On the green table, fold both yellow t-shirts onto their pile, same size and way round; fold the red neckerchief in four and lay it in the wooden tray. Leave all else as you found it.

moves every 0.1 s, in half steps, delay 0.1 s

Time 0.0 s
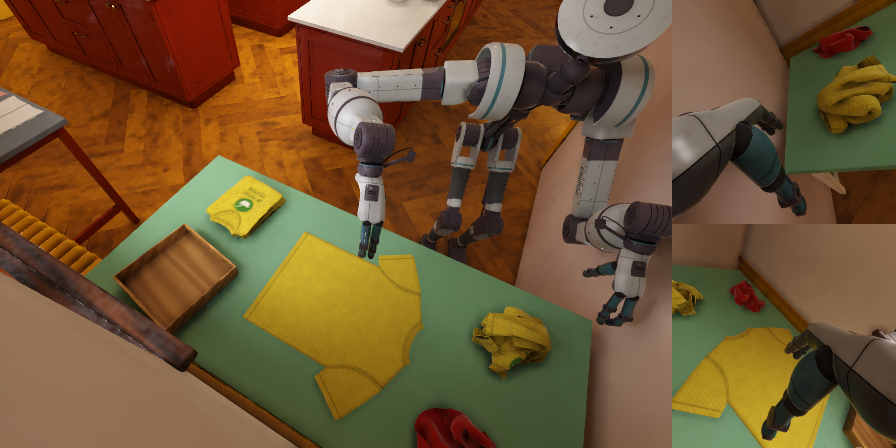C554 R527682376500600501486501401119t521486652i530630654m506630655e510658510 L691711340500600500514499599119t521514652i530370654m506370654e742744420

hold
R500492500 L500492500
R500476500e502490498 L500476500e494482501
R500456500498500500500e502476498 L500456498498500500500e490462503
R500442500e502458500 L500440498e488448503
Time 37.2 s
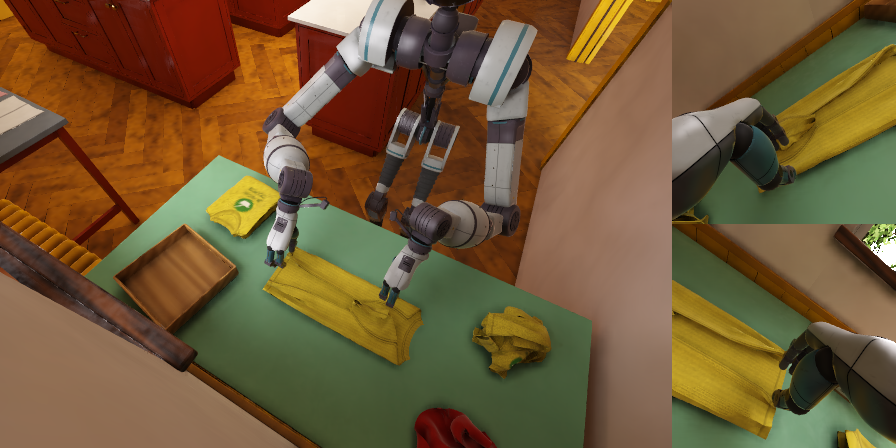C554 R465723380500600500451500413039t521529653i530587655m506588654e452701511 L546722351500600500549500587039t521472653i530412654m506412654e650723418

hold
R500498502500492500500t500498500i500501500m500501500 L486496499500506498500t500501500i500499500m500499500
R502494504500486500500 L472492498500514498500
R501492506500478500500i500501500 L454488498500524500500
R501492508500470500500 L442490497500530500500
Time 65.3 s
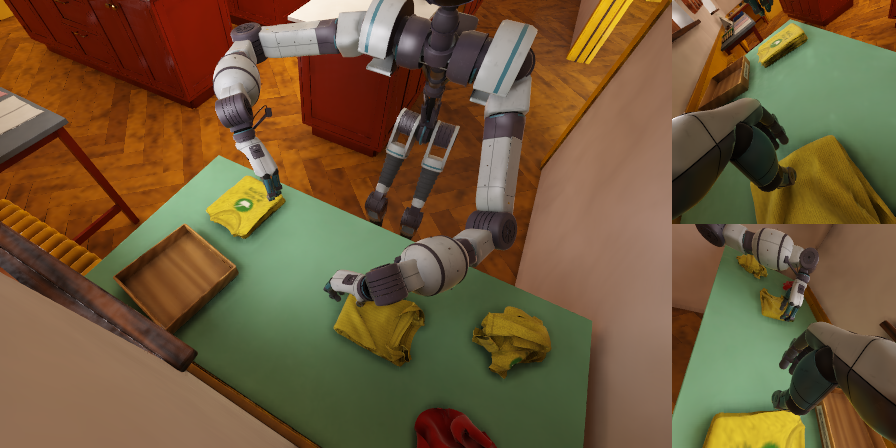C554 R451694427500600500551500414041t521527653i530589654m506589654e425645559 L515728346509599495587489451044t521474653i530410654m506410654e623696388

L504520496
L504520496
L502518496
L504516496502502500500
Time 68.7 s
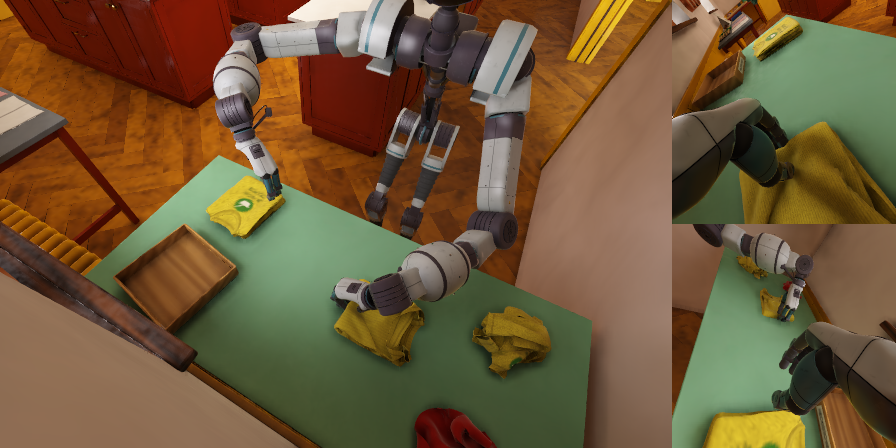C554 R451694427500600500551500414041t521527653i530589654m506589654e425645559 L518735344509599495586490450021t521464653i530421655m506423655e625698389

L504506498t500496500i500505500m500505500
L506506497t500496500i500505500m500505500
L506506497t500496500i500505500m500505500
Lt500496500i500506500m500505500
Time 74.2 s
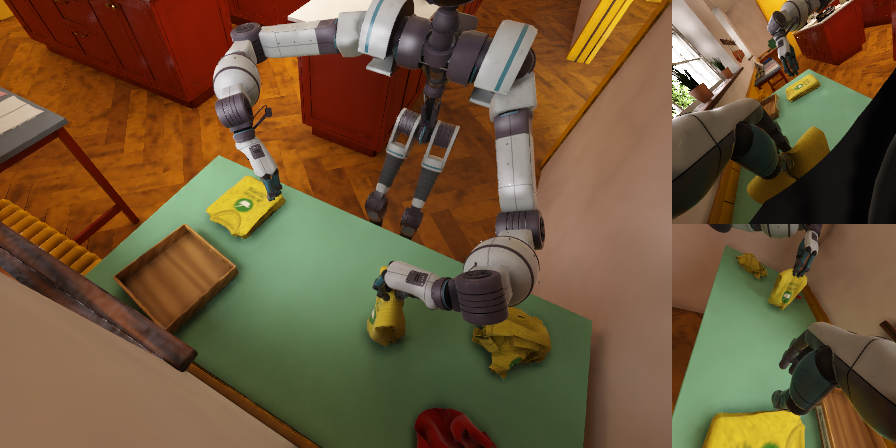C554 R451694427500600500551500414041t521527653i530589654m506589654e425645559 L538685332485599509586517452000t522455654i530435655m505438654e637685380

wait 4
L500498500500498502500
R496500504 L494486505500496502500
R491500509 L491472509500492504500
R485500513 L481452516500486504500
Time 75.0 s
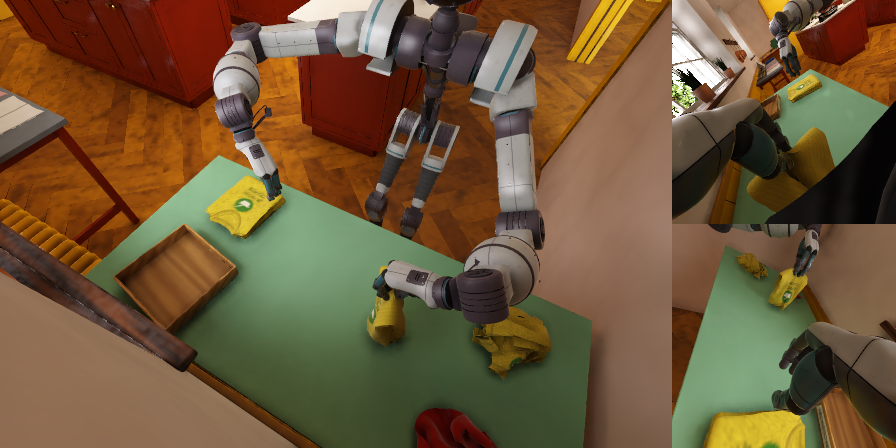C554 R450694427500600500551500414041t521527653i530589654m506589654e426645560 L537683333484598509587519454000t522455654i530435655m505438654e637685380

R479500516 L478442520503480506500
R479500518 L474440522503478508500
R479500518 L474450522503478508500
R481502516 L472466525503478508500
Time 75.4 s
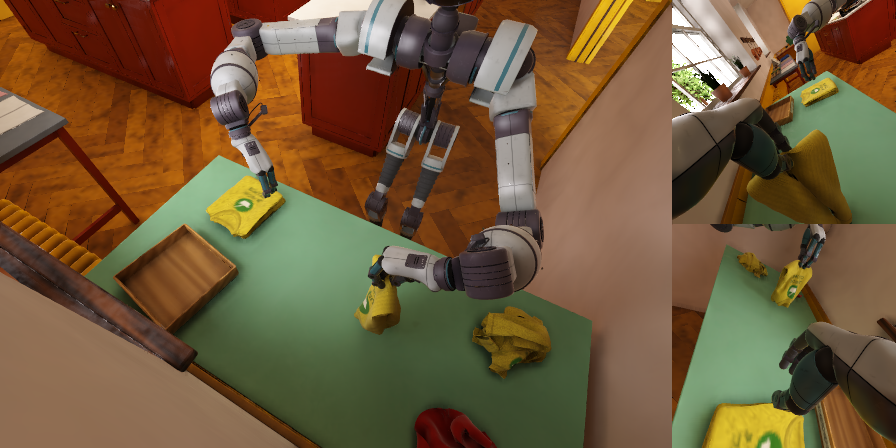C554 R446694431500600500551500414041t521527653i530589654m506589654e426643564 L532672337479597507592523467000t522455654i530435655m505438654e637686380

R483500514 L472478525501478506500
R485500513 L470486525501478506500
R485500513 L470488527501478506500
R485500513 L468490529501476506500
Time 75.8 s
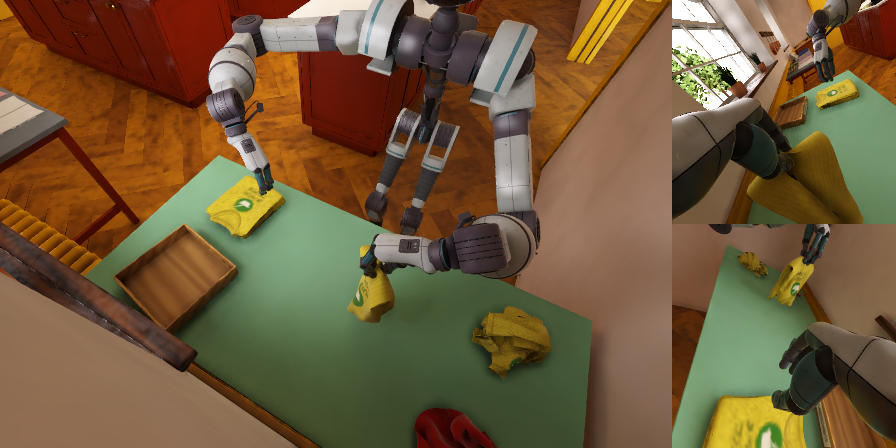C554 R443694433500600500551500414041t521527653i530589654m506589654e426641567 L526668342474597504595526482000t522455654i530435655m505438654e636689382

R485500511 L468490529499476506500
R487500511 L469492531499476506500
R487502511 L469494531499476506500
R487500511 L467494531501476506500
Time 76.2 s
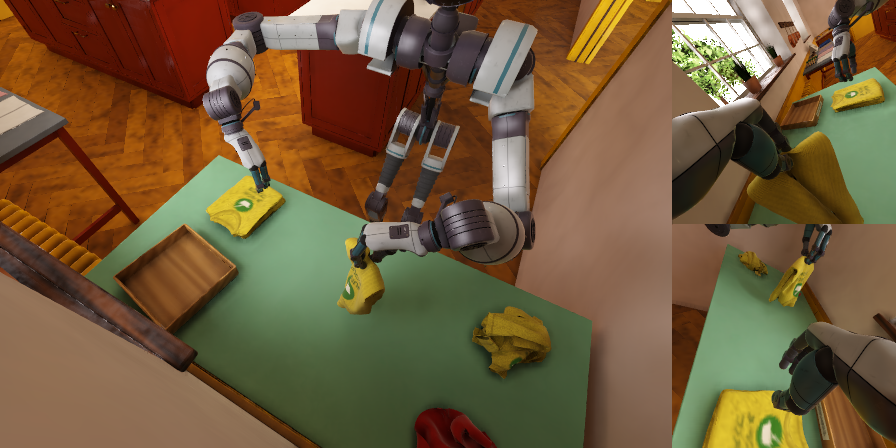C554 R440695436500600500551500414041t521527653i530589654m506589654e427640569 L519666348471596499596529498000t522455654i530435655m505438654e636693385

R487500509 L467492531501476506500
R487500509 L465494533498476504500
R489500509 L465494533498478504500
R489500509 L465494533499478506500
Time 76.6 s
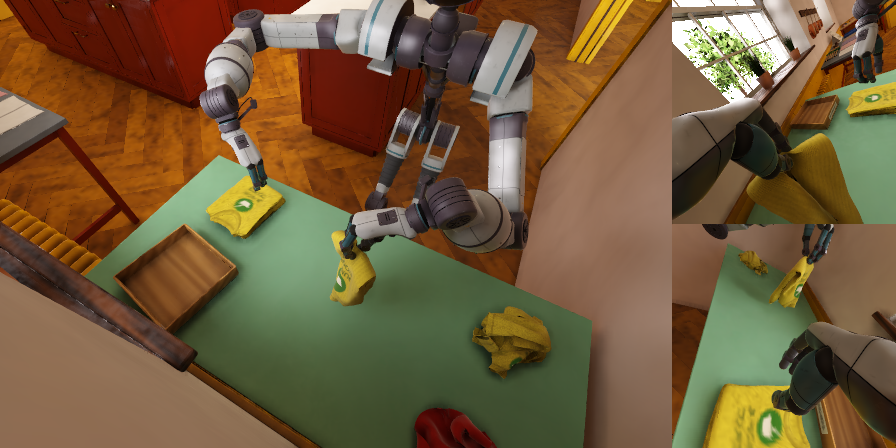C554 R437694438500600500551500414041t521527653i530589654m506589654e427638570 L512665354468595494594532513000t522455654i530435655m505438654e632697388

R489500509 L467498533499476506500
R489500509 L467500533498476504500
R487498511 L465498533500476504500
R487500511 L465498533500476504500
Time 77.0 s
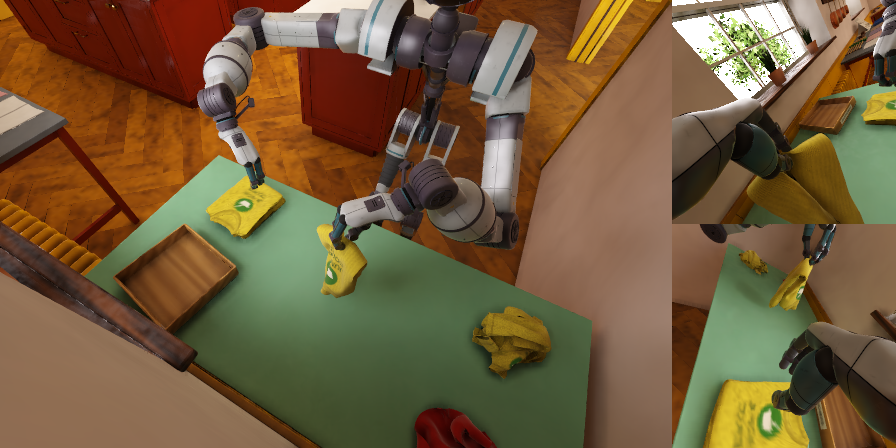C554 R435695440500600500551500414041t521527653i530589654m506589654e428637572 L505664360467594489589535528000t522455654i530435655m505438654e627701391

R487500509 L463498535498476504500
R487500509 L463500535496476504500
R487500509 L463500535496476504500
R487500511 L465502535496476504500
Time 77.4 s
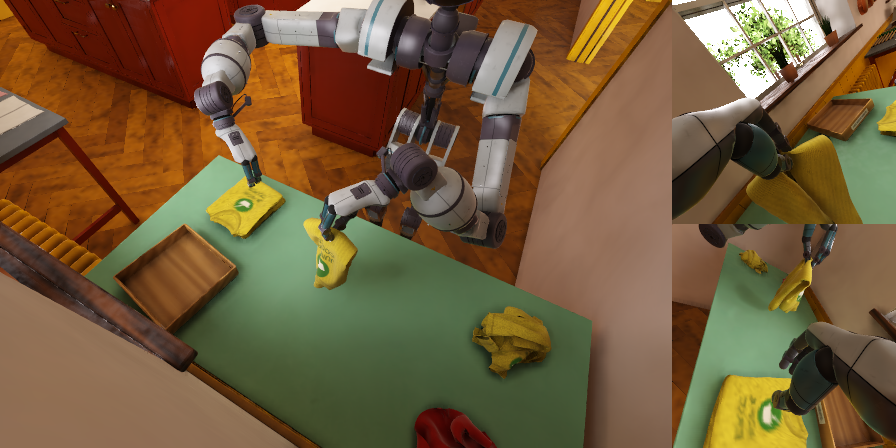C554 R432694441500600500551500414041t521527653i530589654m506589654e428636574 L498664366466592482582538542000t522455654i530435655m505438654e619704395

R489500511 L465500535496476504500
R487500511 L463500535496476504500
R487500509 L463500537496476504500e459500512
R487500509 L463502537496476502500e469486495
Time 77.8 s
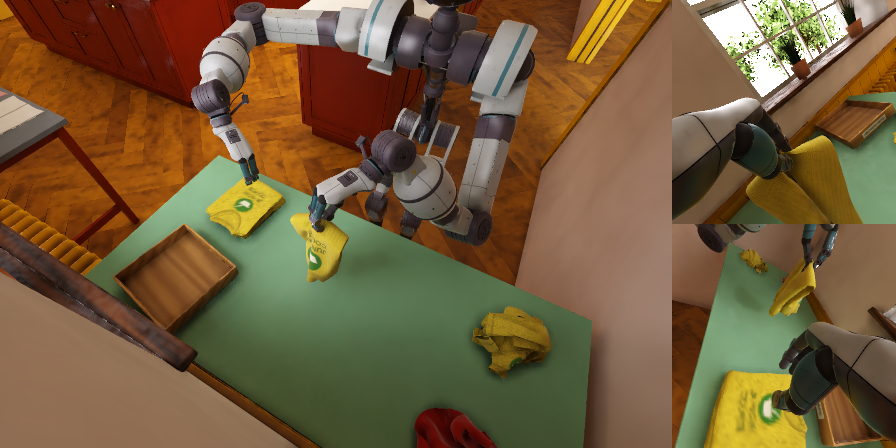C554 R430695444500600500551500414041t521527653i530589654m506589654e428635575 L491664373467591475573541554000t521455653i530435655m505438654e610706399

R487500509 L463500537496476502500e472474482
R487500509 L463500537496478504500e468470481
R487500509 L461500538496478504500e466468481
R487500509 L461500538496476504500e458466484
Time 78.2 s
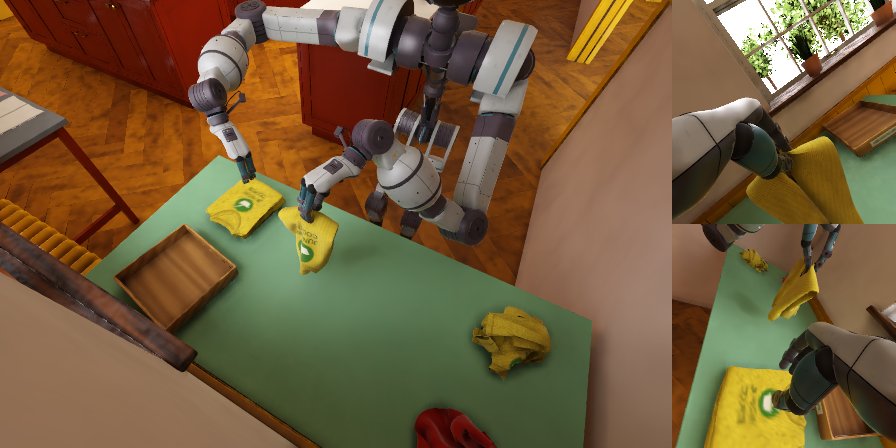C554 R427695445500600500551500414041t521527653i530589654m506589654e429634576 L483665380469589468562545564000t521455653i530435655m505438654e604701396

R487500509 L463498537496476502500e448474499
R489502509 L469500533498482502500e449490511
R493500507 L476500524498486502500e459498514
Le477500508
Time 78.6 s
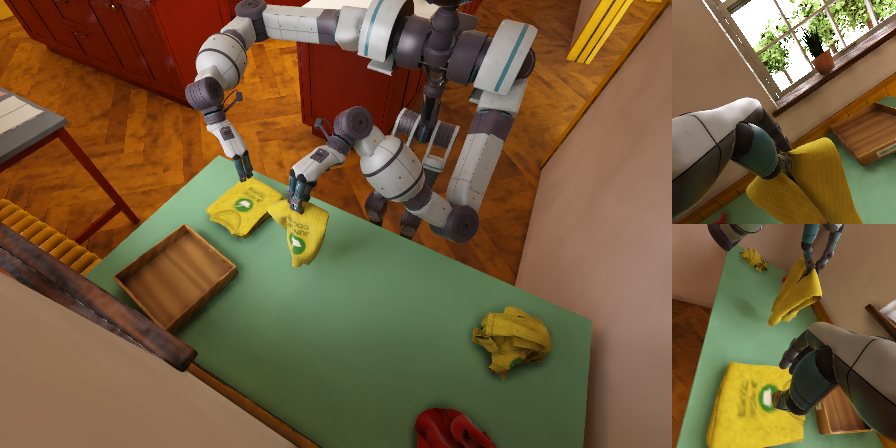C554 R425695447500600500551500414041t521527653i530589654m506589654e429633577 L477664387472588462552547571000t521455653i530435655m505438654e594698396

R500498500 L496498502
hold
hold
hold
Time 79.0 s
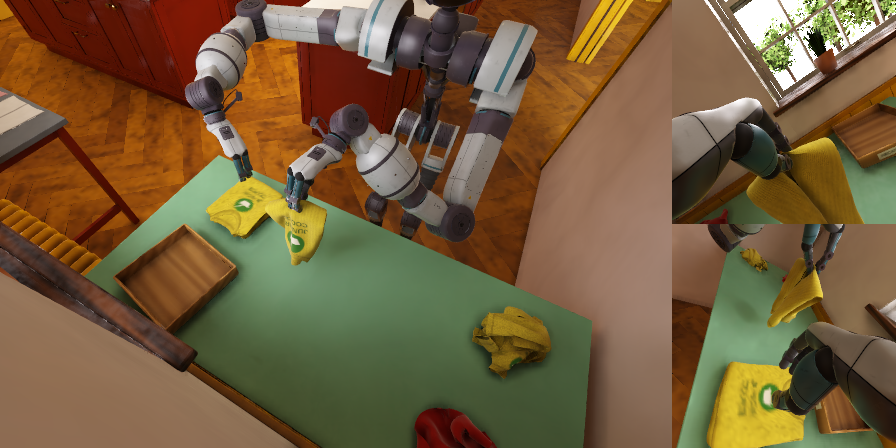C554 R425694447500600500551500414041t521527653i530589654m506589654e429633578 L477664387472588461551547572000t521455653i530435655m505438654e593698397

hold
hold
R500500502
hold
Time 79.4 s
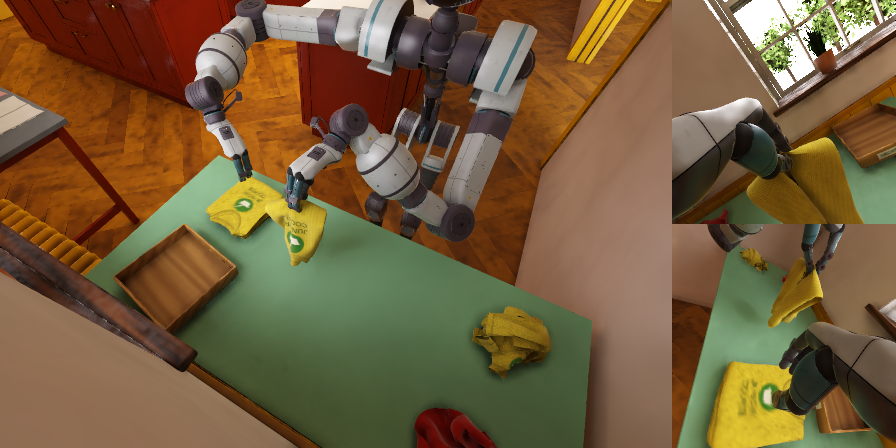C554 R425695447500600500551500414041t521527653i530589654m506589654e429633578 L477664387472588461551547572000t521455653i530435655m505438654e593698397

hold
hold
hold
hold
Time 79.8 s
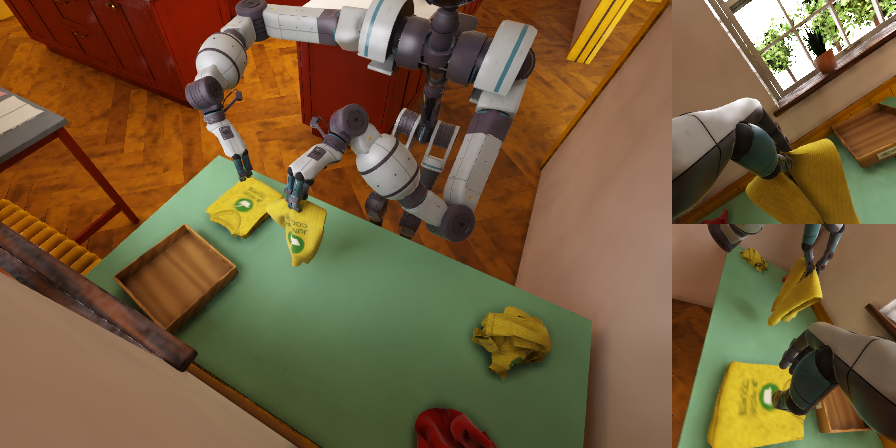C554 R425695447500600500551500414041t521527653i530589654m506589654e429632578 L477664387472588461551547572000t521455653i530435655m505438654e593698397

hold
hold
B500498500
B500494500
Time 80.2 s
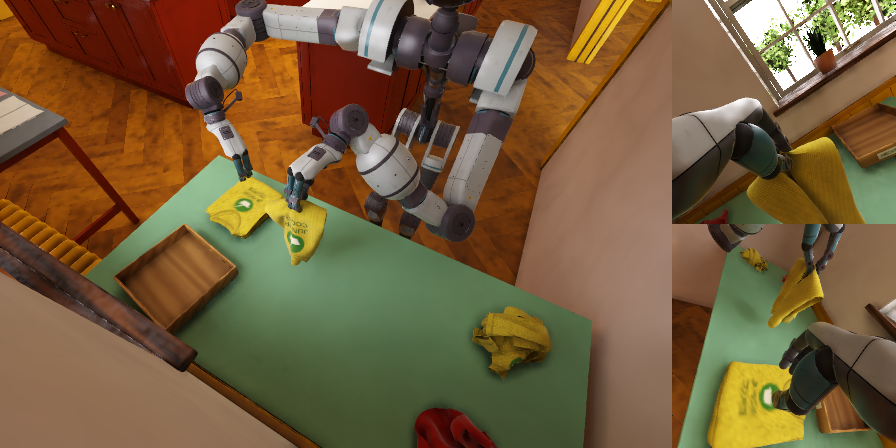C554 R425695447500600500551500414041t521527653i530589654m506589654e429632578 L477664387472588461551547572000t521455653i530435655m505438654e593698397

R498500500 B500490500
B500485500
B500481500
L498500502 B500476500
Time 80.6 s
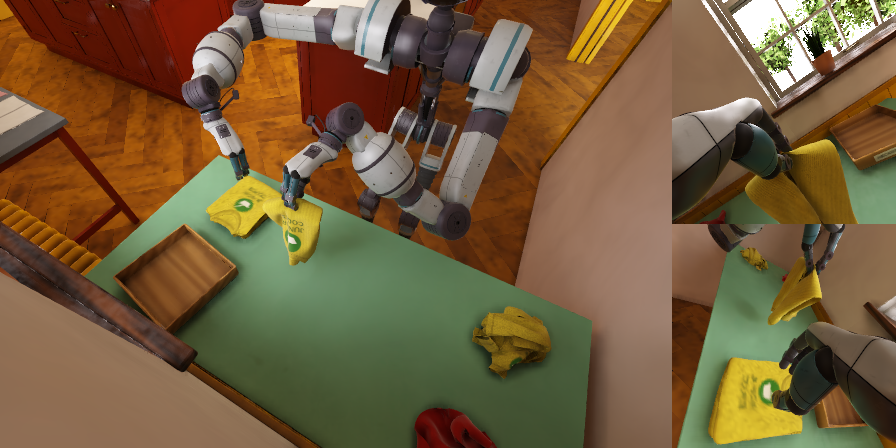C554 R420694450500600500551500414041t521527653i530589654m506589654e424632580 L472664389472588461551547572000t521455653i530435655m505438654e589698399

B500473500
B500470500
B500467500
B500464500
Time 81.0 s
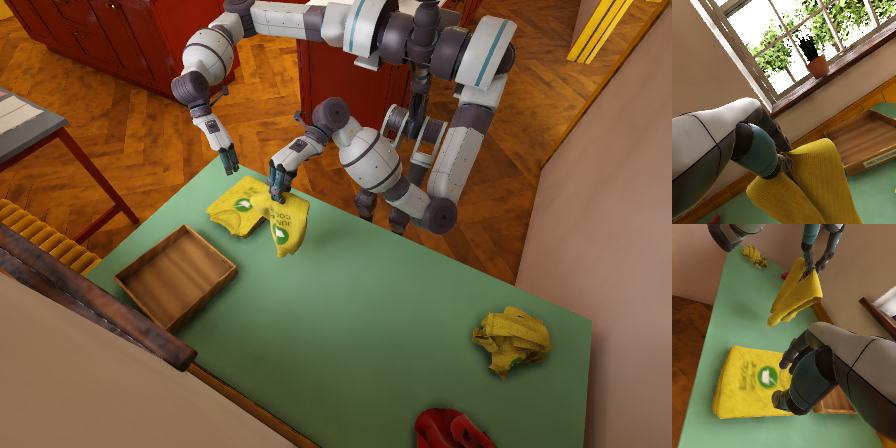C554 R410694456500600500551500414041t521527653i530589654m506589654e414632586 L462664395472588461551547572000t521455653i530435655m505438654e578698405

B500462500
B500461500
B500460501
B500459501
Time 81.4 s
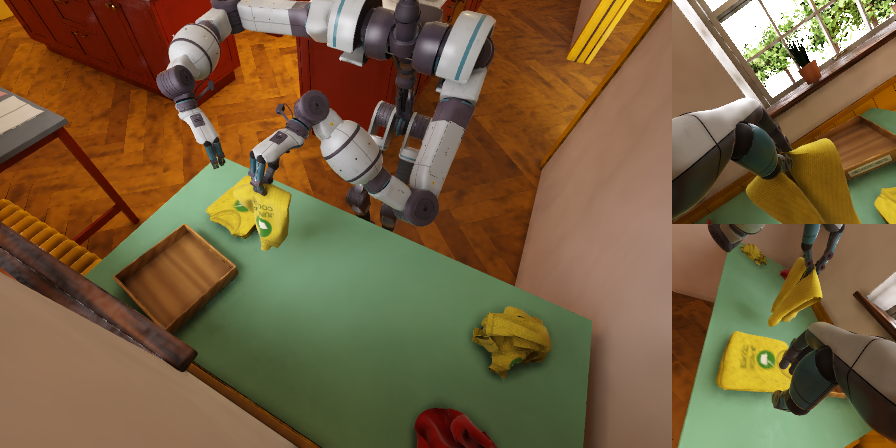C554 R396695463500600500551500414041t521527653i530589654m506589654e401632594 L448664403473588461551547572000t521455653i530435655m505438654e565698413

B500458500
B500458500
B500459500
B500461500
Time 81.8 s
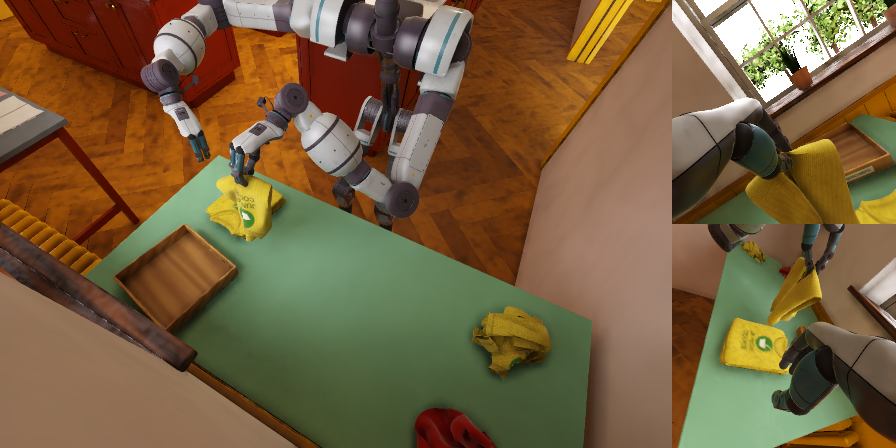C554 R382695472500600500551500414041t521527653i530589654m506589654e386632602 L434664411473588461551547572000t521455653i530435655m505438654e551698421

B500463500
B500465500
B500467500
B500470500
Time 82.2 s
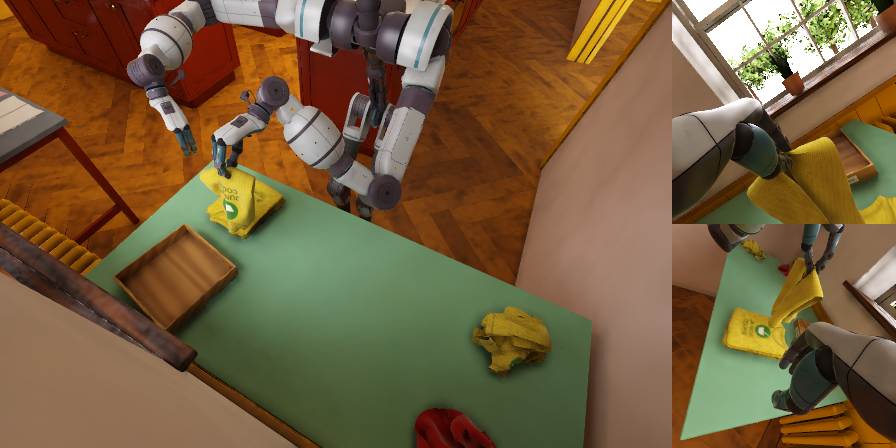C554 R370695479500600500551500414041t521527653i530589654m506589654e374632609 L422664418473588461551547572000t521455653i530435655m505438654e538698428

B500474500
B500477500
B500481500
B500486500
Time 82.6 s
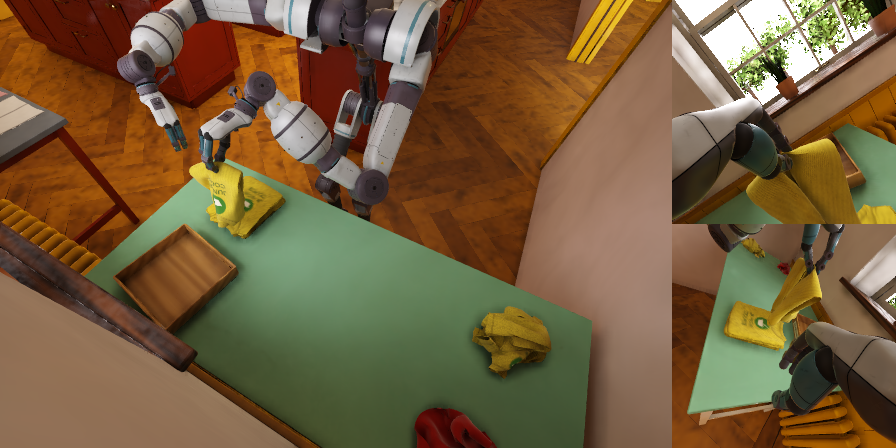C554 R361695483500600500551500414041t521527653i530589654m506589654e365632614 L413664423473588461551547572000t521455653i530435655m505438654e530698433

B500490500
hold
hold
hold
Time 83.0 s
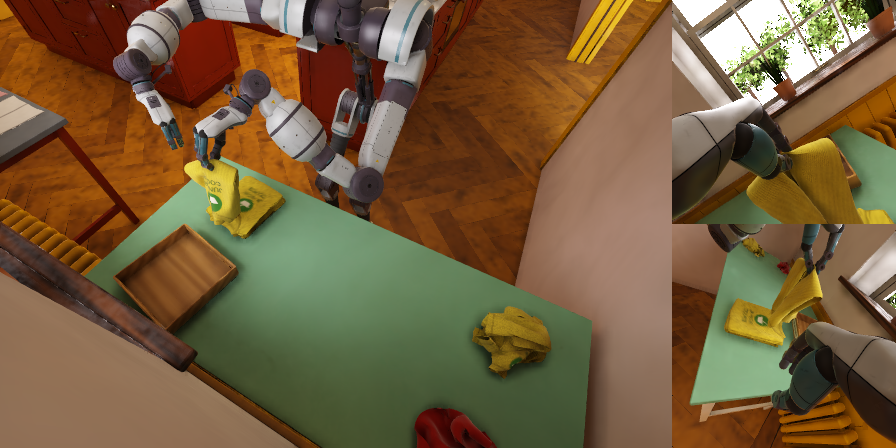C554 R359695485500600500551500414041t521527653i530589654m506589654e363632615 L411664424473588461551547572000t521455653i530435655m505438654e528698434

hold
hold
hold
hold
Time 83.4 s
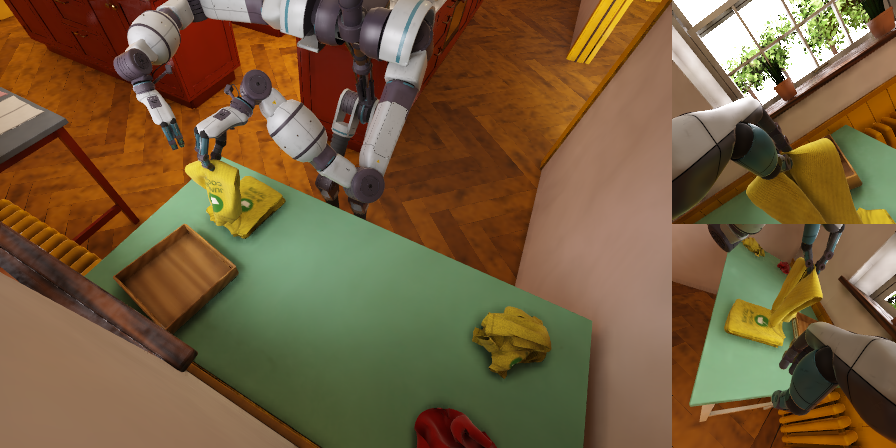C554 R359695484500600500551500414041t521527653i530589654m506589654e363632615 L411664424473588461551547572000t521455653i530435655m505438654e528698434

hold
hold
hold
hold
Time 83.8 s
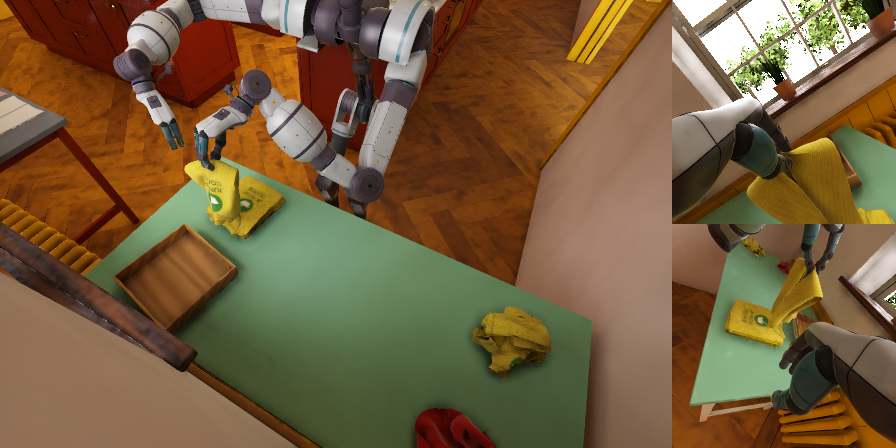C554 R359695484500600500551500414041t521527653i530589654m506589654e363632615 L411664424473588461551547572000t521455653i530435655m505438654e528698434

hold
hold
hold
hold
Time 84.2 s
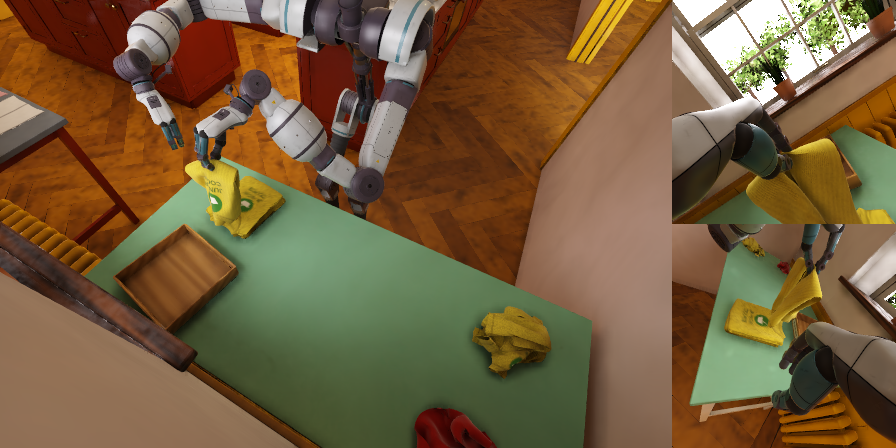C554 R359695484500600500551500414041t521527653i530589654m506589654e363632615 L411664424473588461551547572000t521455653i530435655m505438654e528698434

hold
hold
hold
hold
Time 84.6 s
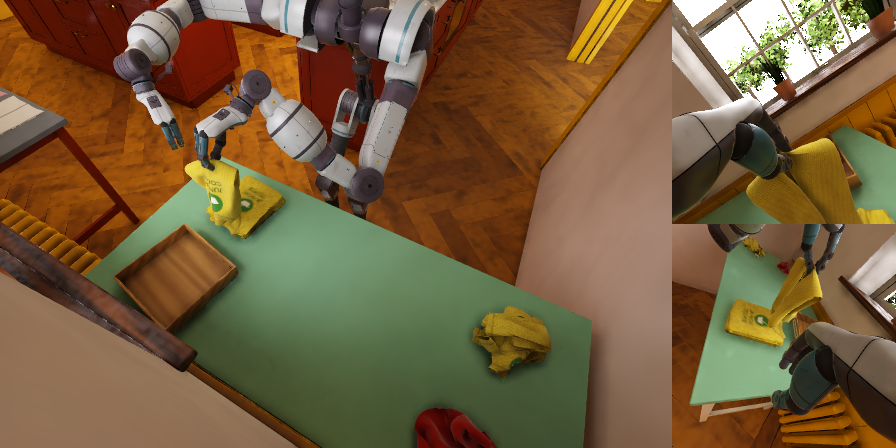C554 R359695484500600500551500414041t521527653i530589654m506589654e363632615 L411664424473588461551547572000t521455653i530435655m505438654e528698434

hold
hold
hold
hold
hold
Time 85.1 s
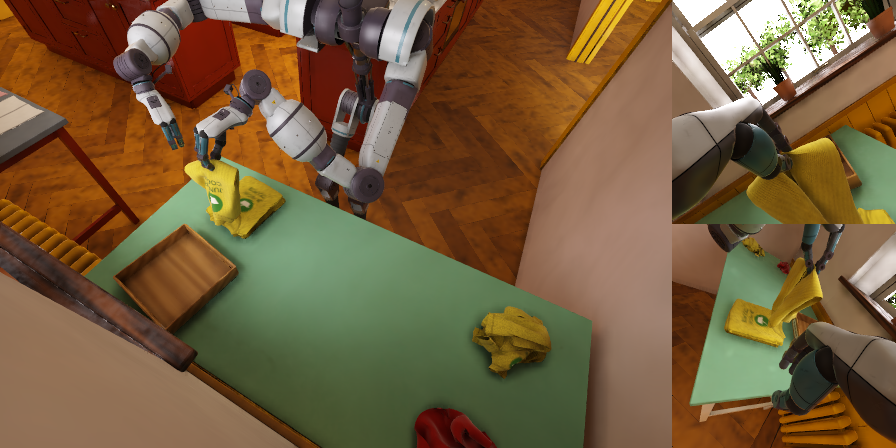C554 R359695484500600500551500414041t521527653i530589654m506589654e363632615 L411664424473588461551547572000t521455653i530435655m505438654e528698434

hold
hold
L509500487
L518500472
L532500453500498500500
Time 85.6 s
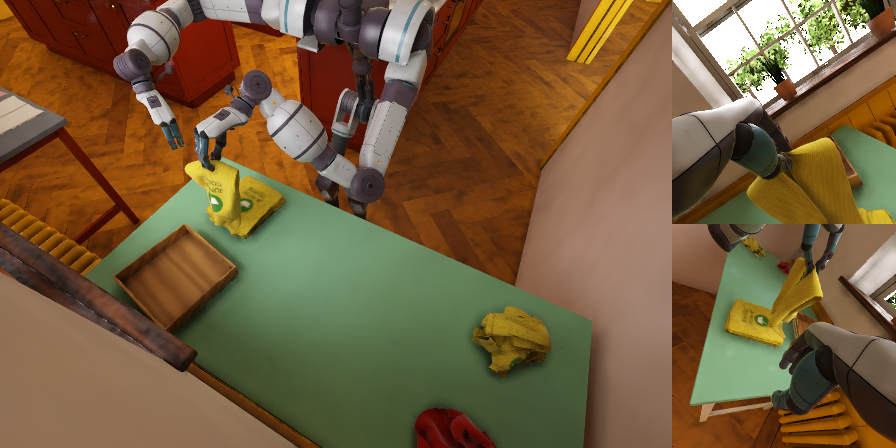C554 R359695485500600500551500414041t521527653i530589654m506589654e363632615 L413664422473588461551547572000t521455653i530435655m505438654e530698433

L539498442
L542498434500498500500e552496477
L542500434e554494477
L540500434500498500500e552494479
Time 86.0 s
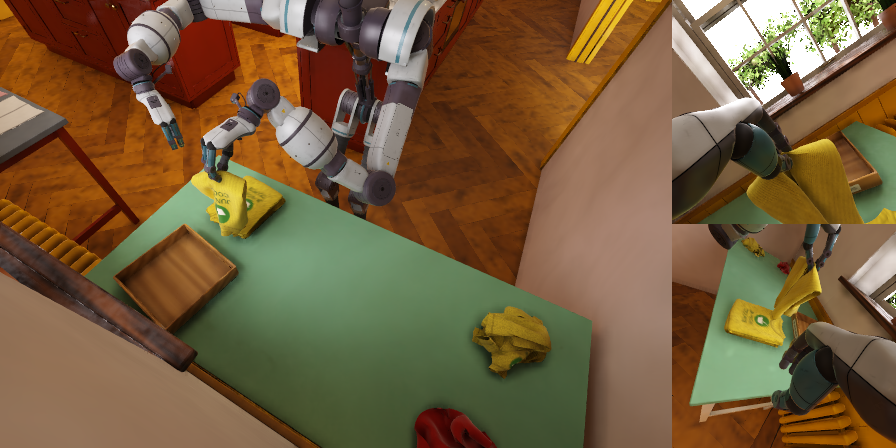C554 R359694484500600500551500414041t521527653i530589654m506589654e363632615 L420664409473588461550547572000t521455653i530435655m505438654e539698429

L540500434e549496484
L538498432500498500500e547494484
L536500433500498500500e547494484
L536500433e545492486
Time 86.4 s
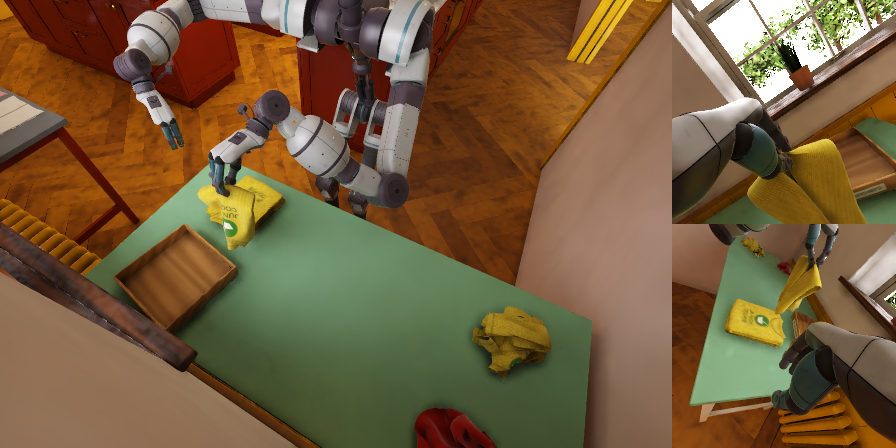C554 R359695484500600500551500414041t521527653i530589654m506589654e363632615 L428664396474588461550547573000t521455653i530435655m505438654e549696426

L536500433500498500500e545492486
L534498433e541490488
L534500431498498500500e539490489
L532500433e537490489
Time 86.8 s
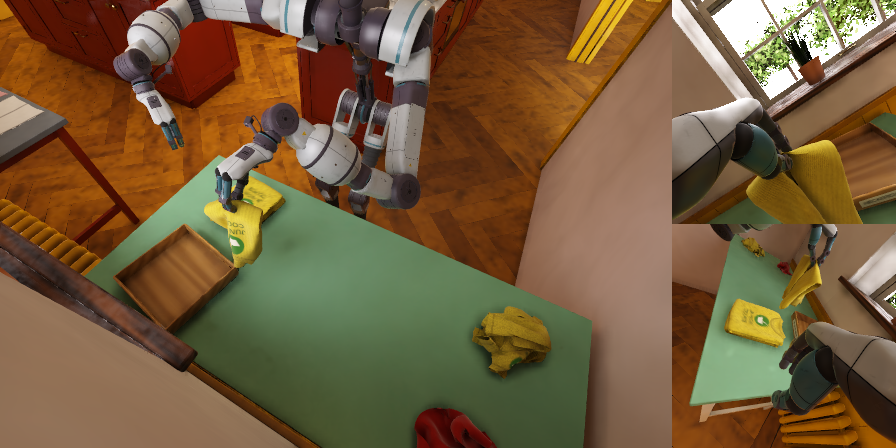C554 R359694484500600500551500414041t521527653i530589654m506589654e363632615 L435664382474588461549547574000t521455653i530435655m505438654e557695424

L532502433500496502500e535490489
L532500431e533488489
L532498431
L530502429498498500500
